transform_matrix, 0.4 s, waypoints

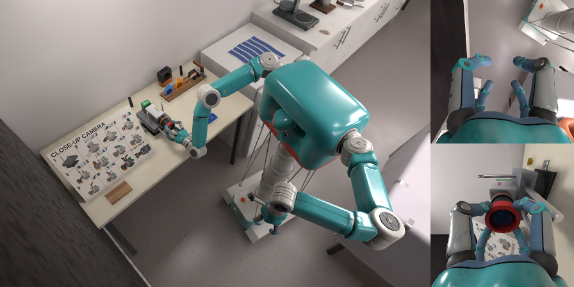R 517 -402 921, 27 -96 0, 68 19 -71, 49, tips 0 -30 122, 31 0 122, 0 32 122, -31 0 122. L 442 302 1131, 0 0 -100, -29 -96 0, 53, tips 0 33 123, 33 0 123, 0 -33 123, -33 0 123. Base. Camera 795 447 2064, -32 -46 -83, -86 51 4
right matrix: -0.679 0.683 0.268 0.517 -0.192 0.188 -0.963 -0.402 -0.708 -0.706 0.004 0.921; gripper: 0.049; thumb: 0.000 -0.030 0.122; index: 0.031 0.000 0.122; middle: 0.000 0.032 0.122; ring: -0.031 0.000 0.122
left matrix: 0.956 -0.294 -0.004 0.442 -0.294 -0.956 0.002 0.302 -0.004 -0.001 -1.000 1.131; gripper: 0.053; thumb: 0.000 0.033 0.123; index: 0.033 0.000 0.123; middle: 0.000 -0.033 0.123; ring: -0.033 0.000 0.123
base: 0.000 0.000 0.000

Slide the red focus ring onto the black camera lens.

right matrix: -0.679 0.683 0.268 0.522 -0.192 0.188 -0.963 -0.422 -0.708 -0.706 0.003 0.921; gripper: 0.034; thumb: 0.000 0.010 0.094; index: -0.020 0.002 0.079; middle: 0.000 -0.020 0.078; ring: 0.020 0.002 0.077
left index: 0.032 0.000 0.123
